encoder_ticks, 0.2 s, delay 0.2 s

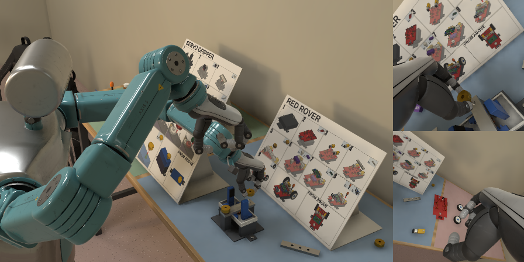R joints 151 48 -95 94 98 -93 46, 520 -249 423, 0 0 -100, 100 0 0, 19, tips 17 23 106, 17 71 107, 6 43 74. L joints 103 11 -91 74 53 -86 87, 661 58 104, 1 0 -100, -93 -38 -1, 10, tips 16 -28 124, 15 -62 125, 7 -45 63. Torso joints 193. Base. Camera 371 -1068 928, 11 87 -48, 99 -13 -2
3771,2589,972,3112,3159,989,2568,19,17,23,106,17,71,107,6,43,74,3221,2169,1007,2888,2648,1071,3041,10,16,-28,124,15,-62,125,7,-45,63,193,0,0,2048

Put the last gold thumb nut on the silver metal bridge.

3771,2589,972,3113,3158,990,2569,19,17,23,106,17,71,107,6,43,74,3211,2171,1006,2893,2642,1074,3048,0,17,-41,120,18,-49,121,7,-45,63,193,0,0,2048
